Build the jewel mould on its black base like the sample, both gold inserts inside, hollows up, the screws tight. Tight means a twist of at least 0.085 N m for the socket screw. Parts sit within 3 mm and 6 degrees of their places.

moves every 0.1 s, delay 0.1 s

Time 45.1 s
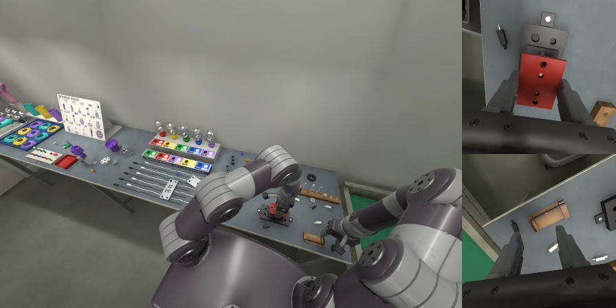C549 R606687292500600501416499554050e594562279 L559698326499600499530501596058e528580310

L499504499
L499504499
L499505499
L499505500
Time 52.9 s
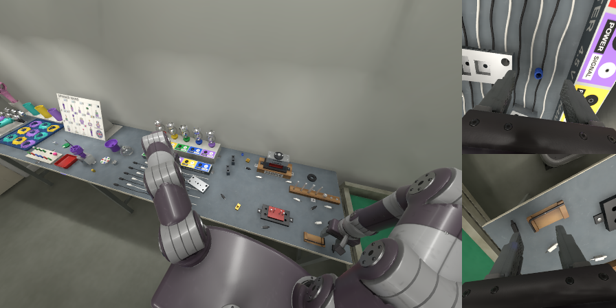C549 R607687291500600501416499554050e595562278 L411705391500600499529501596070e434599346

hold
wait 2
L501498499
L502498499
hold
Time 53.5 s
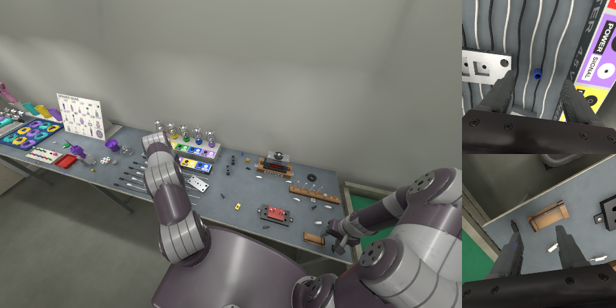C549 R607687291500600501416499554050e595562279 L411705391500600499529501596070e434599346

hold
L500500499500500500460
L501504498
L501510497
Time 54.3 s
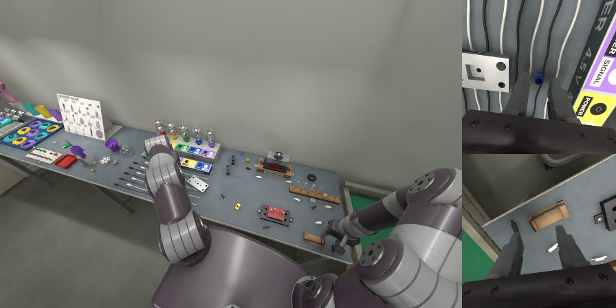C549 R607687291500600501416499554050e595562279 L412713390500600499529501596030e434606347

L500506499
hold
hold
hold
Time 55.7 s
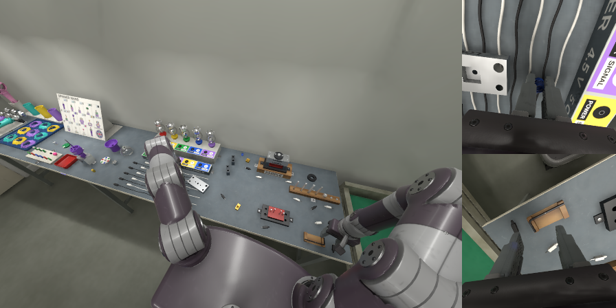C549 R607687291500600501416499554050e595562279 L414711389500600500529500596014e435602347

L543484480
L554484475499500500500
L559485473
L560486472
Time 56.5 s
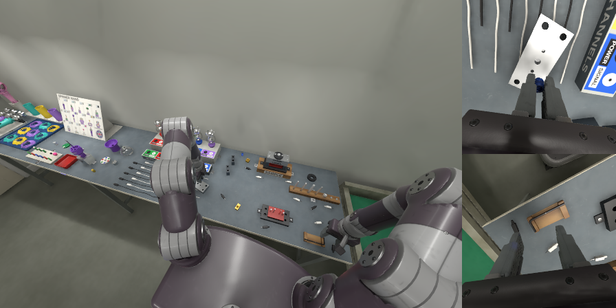C549 R607687291500600501416499554050e595562279 L459700370499600500529500596014e462578343

L561490471
L561491472
L561491471
L561491472
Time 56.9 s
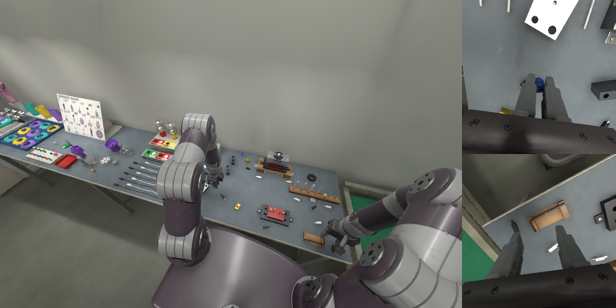C549 R607687291500600501416499554050e595562279 L484697358499600501529500596014e481572337

L561492472
L561493472
L561493472
L561493472
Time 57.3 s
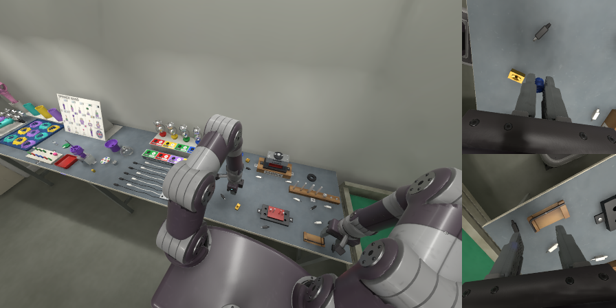C549 R607687291500600501416499554050e595562279 L506694349499600501529500596014e494570331

L562494472
L562495472499500499500
L561496472
L559498473
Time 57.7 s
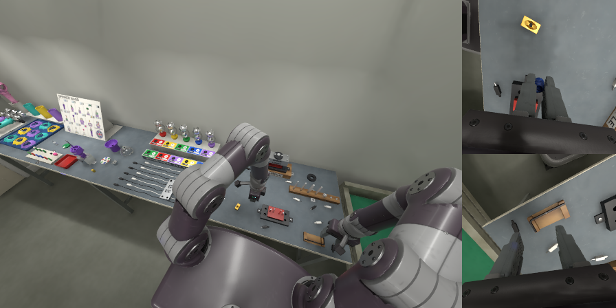C549 R606687292500600501416499554050e595562279 L534692336499600500529500596014e514570317

L549501477
L537504483
L521509490
L508512496
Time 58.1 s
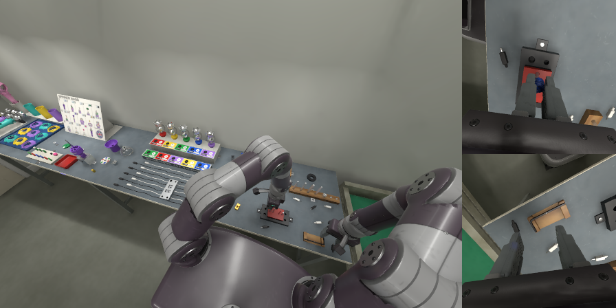C549 R606687292500600501416499554050e594562279 L550694329499600500529500596014e522575311

L501509499
L499503500
hold
hold
hold
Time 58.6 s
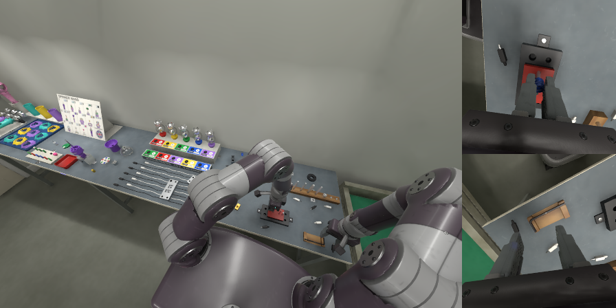C549 R606687292500600501416499554050e594562279 L550696329500600500529500596014e523576312

hold
hold
L498500500
hold
L498499500
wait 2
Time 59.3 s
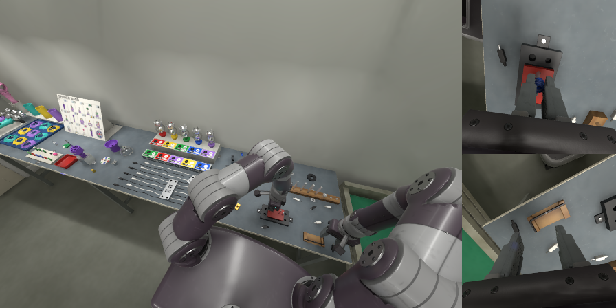C549 R606687292500600501416499554050e594562279 L550696329500600500529500596014e523576312

L500500499
L501502499
L501503498
L501502498
L500502499
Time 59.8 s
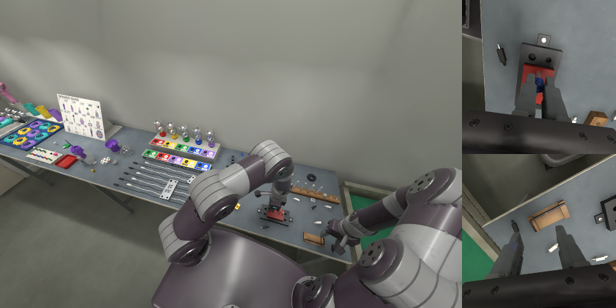C549 R606687292500600501416499554050e594562279 L551697329499600500529500596014e524578312

L500503499
L499503499
L499503500
L499503500
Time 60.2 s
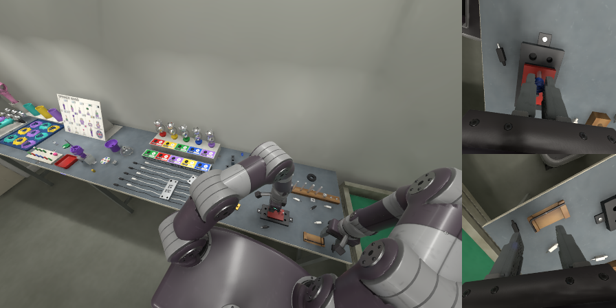C549 R606687292500600501416499554050e594562279 L551699329500600500529500596014e525579312

L499504500
L499505499
L498505499
L498505499
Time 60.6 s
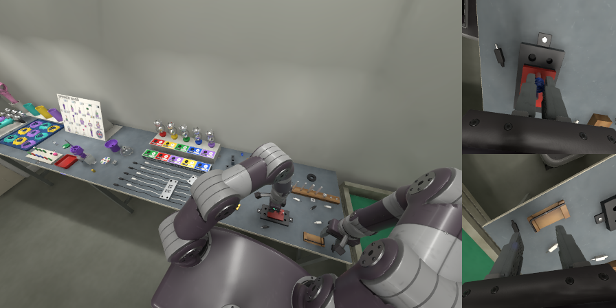C549 R606687292500600501416499554050e594562279 L551701329500600500529500596014e525581312

L499505500
L499505500
L499504500
L499504499
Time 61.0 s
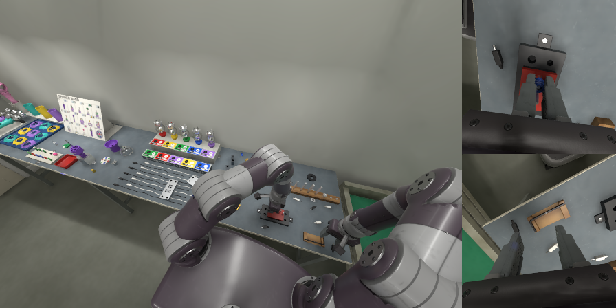C549 R606687292500600501416499554050e594562279 L551703329499600500529500596014e526583313

L499504499
L499505499
L499505500
L498505500
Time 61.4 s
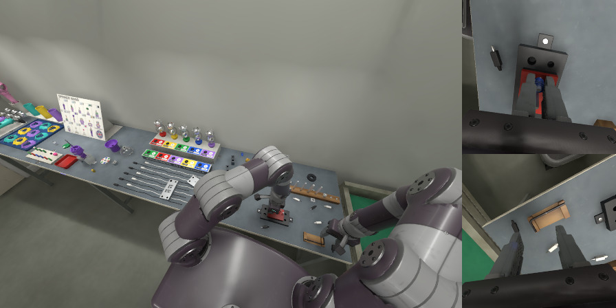C549 R606687292500600501416499554050e594562279 L551706329500600500529500596014e527585313

L498504500
L499499500
hold
hold
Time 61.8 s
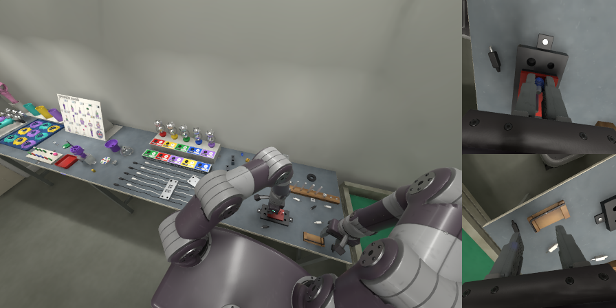C549 R606687292500600501416499554050e595562279 L551706329500600500529500596014e527585314

L499499499
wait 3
L498500500
hold
L499500499
hold
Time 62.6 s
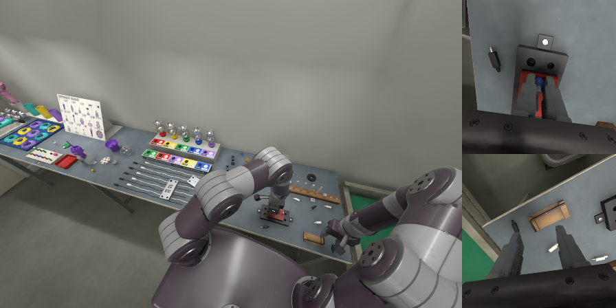C549 R606687292500600501416499554050e594562279 L551706329500600500529500596014e527585313

hold
L499500500500500500535
hold
hold
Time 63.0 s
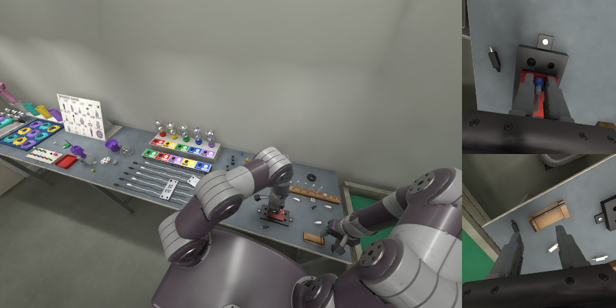C549 R606687292500600501416499554050e594562279 L551707329499600500529500596049e527585313

hold
L499498499
L499489499
L499479499
L499468499
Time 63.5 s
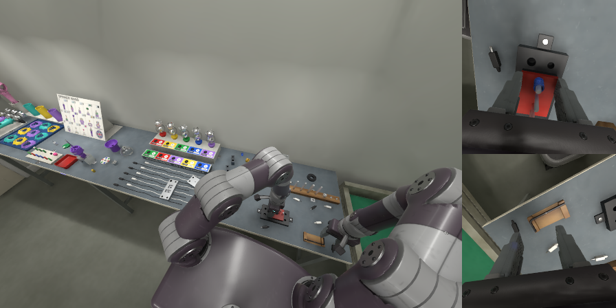C549 R606687292499600501416499554050e594562279 L551704329500600500529500596049e525582312

L498461500500499500500
L494461504499496500500
L489465510499490500500
L477472522500479501500
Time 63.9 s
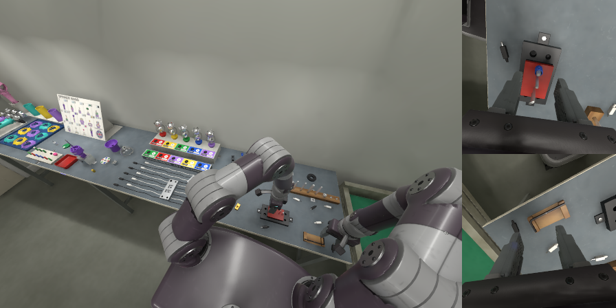C549 R606687292499600501416499554050e594562279 L550689330500600500525500597049e519570311

L465478534500469501500
L458485541500462500500
L457491542500460500500
L456496543500459501500
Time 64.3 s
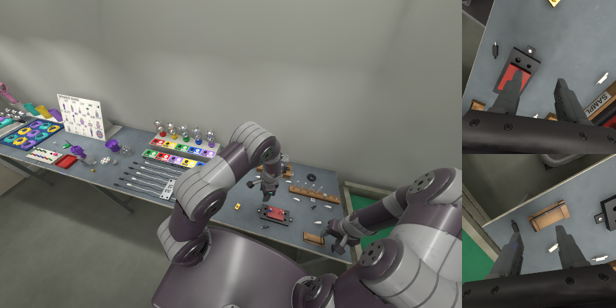C549 R606687292499600501416499554050e595562279 L536681344500600499480501598049e508564319

L456498543501459501500
L456502543501459501500
L456504543501460501500
L457508541500462501500
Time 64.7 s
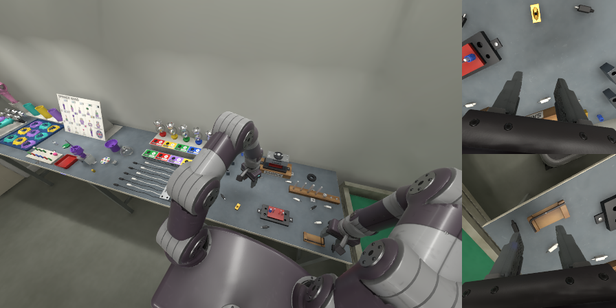C549 R607687292500600501416499554050e595562279 L519681361500600499429501571049e497566329

L461511538501465501500
L471513528501474501500
L482512517501483501500
L491507508
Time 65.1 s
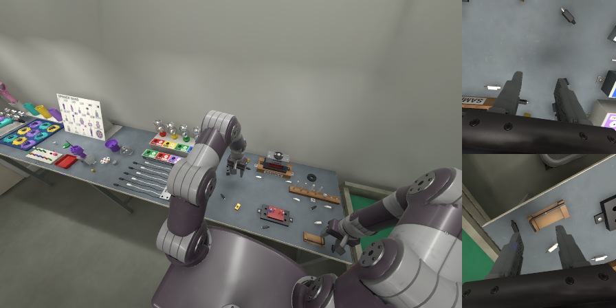C549 R607687291500600501416499554050e595562278 L506685374500600499407500537049e491571336

L497503502
L500500500501500500500
hold
B500500499
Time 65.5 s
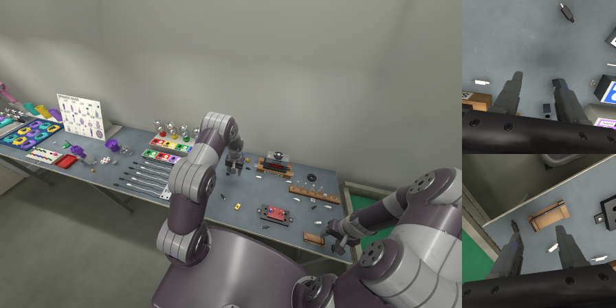C549 R607687291500600501416499554050e595562279 L504687376499600500405499530049e490573338

B504503490
L499499499 B511509473
B518514455
B523518443
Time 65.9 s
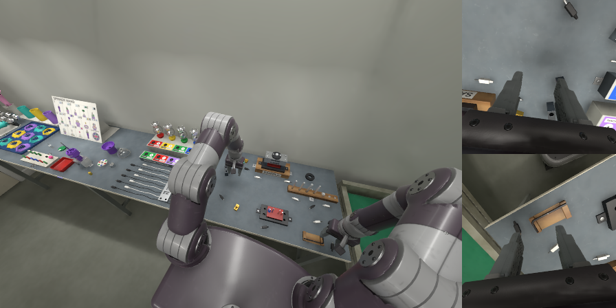C549 R607687292500600501416499554050e595562280 L504687377499600500405499530049e490573339

B525519438
B524518440
B519515451
B513510467
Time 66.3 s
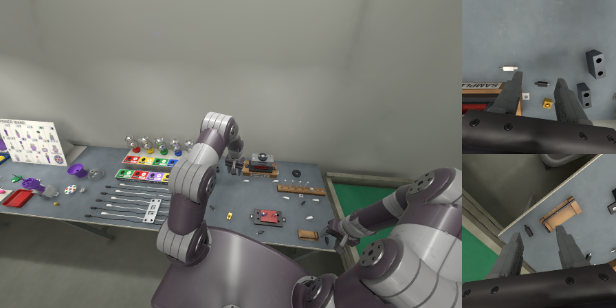C549 R607687291500600500416500554050e595561277 L504687376499600500405500530049e492573338

hold
hold
hold
hold
